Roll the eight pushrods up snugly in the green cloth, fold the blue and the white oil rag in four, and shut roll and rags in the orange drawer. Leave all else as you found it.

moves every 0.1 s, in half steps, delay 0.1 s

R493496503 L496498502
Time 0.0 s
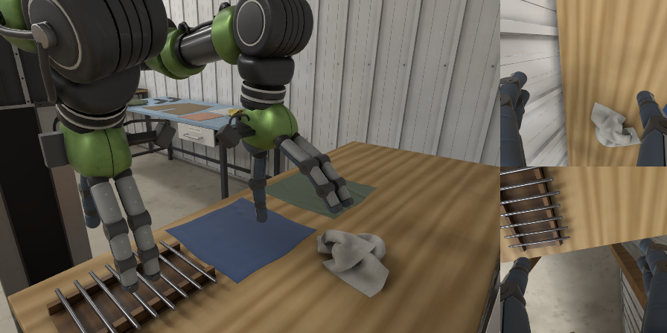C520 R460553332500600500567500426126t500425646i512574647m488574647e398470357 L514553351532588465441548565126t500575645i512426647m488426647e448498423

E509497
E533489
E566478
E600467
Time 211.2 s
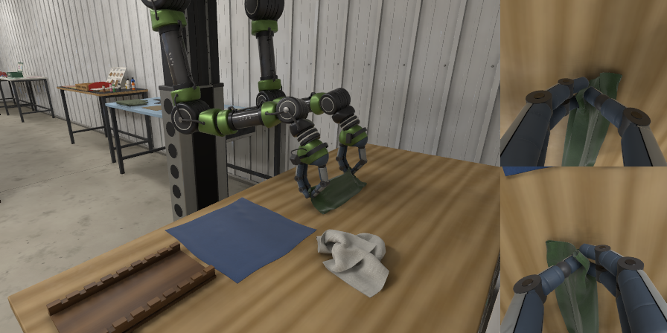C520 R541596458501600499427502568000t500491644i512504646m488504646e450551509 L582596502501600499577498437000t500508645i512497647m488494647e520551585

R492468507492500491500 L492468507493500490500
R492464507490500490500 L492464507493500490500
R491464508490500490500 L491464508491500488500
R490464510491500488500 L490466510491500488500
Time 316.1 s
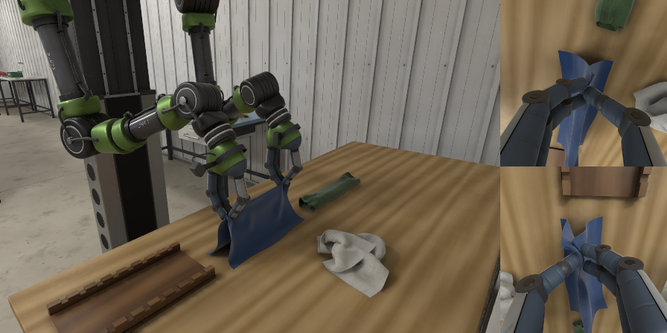C520 R488581402500600500420500560000t500489646i512505647m488505647e399550447 L520580443500600500584500445000t500508645i512496646m488497647e463551523

R534474485 L520478500
R534474485 L520478500
R532476487 L520478500
R530478487 L517480500
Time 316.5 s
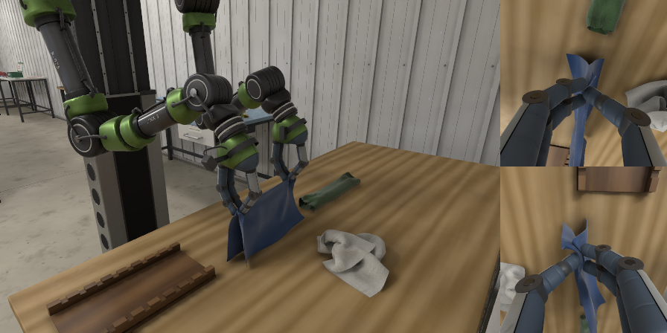C520 R494577399500600500420500560000t500489646i512505647m488505647e405549444 L523577443500600500584500445000t500508645i512496646m488497647e465551521

R526480489 L514482501
R519486492 L512486501
R511488496
L503494502
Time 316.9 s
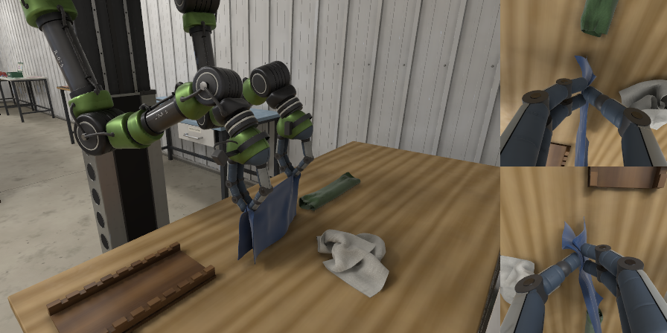C520 R498574398500600500420500560000t500489646i512505647m488505647e410547442 L526574443500600500584500445000t500508645i512496646m488497647e467550519

R500496500
hold
hold
hold
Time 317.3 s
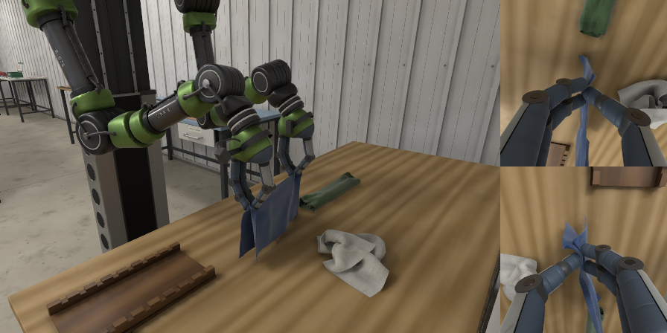C520 R499573397500600500420500560000t500489646i512505647m488505647e411546441 L527573443500600500584500445000t500508645i512496646m488497647e468550519

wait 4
R494500501 L496498505
R492500504498500499500 L494498505500500497500
R484498508497500498500 L487498510498500496500
R479498512496500495500 L480498513496500495500
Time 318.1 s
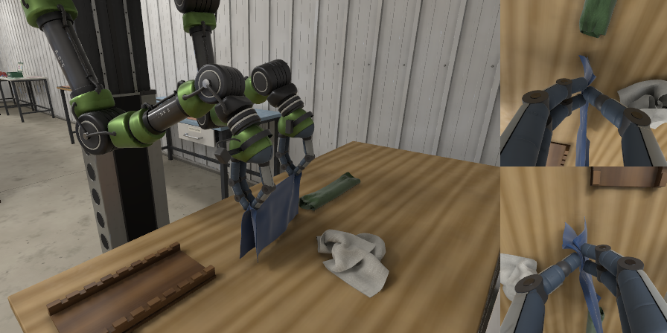C520 R499573397500600500420500560000t500489646i512505647m488505647e411546441 L526573443500600500584500445000t500508645i512496646m488497647e467550519

R474498515495500494500 L474500518495500494500
R470502517494500491500 L471502518494500491500
R468506519493500490500 L468508519494500491500
R468512519493500490500 L470512520493500490500
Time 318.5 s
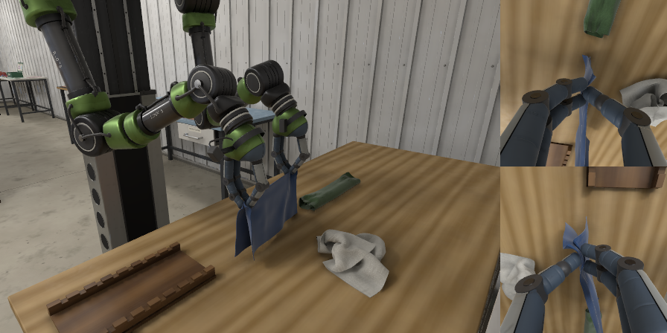C520 R496573399503600498420504560000t500489646i512505647m488505647e406548444 L523573445503600497584496445000t500508645i512496646m488497647e464551523

R470516517492500491500 L470516520493500490500
R470518517492500491500 L471518518493500490500
R470520517492500491500 L471520518494500491500
R470522517494500491500 L471522518494500491500
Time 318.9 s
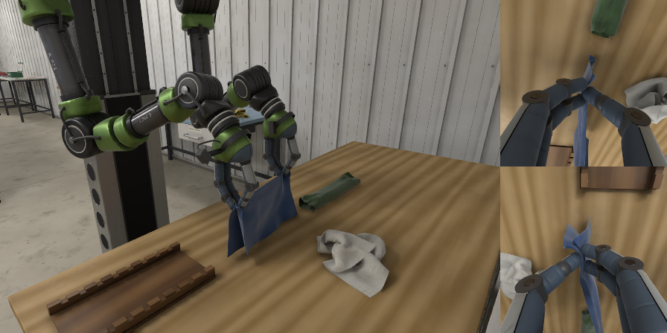C520 R492575402509599493421511560000t500489646i512505647m488505647e398550448 L519575447509599494583489445000t500508645i512496646m488497647e459552531

R471524516494500491500 L472524517494500491500
R472524514493500492500 L474526518494500491500
R474526515493500492500 L475526516496500492500
R474526515495500494500 L475528516496500492500
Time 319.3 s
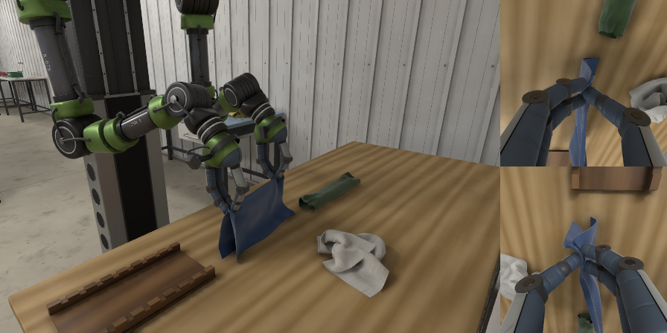C520 R488579404513599490421517559000t500489646i512505647m488505647e389552451 L515579450514599491582483446000t500508645i512496646m488497647e455552538

R475526514495500494500 L475528516496500492500
R475528514495500494500 L475528516496500492500
R475528514495500494500 L475528516495500494500
R475528514495500494500 L476528515495500494500
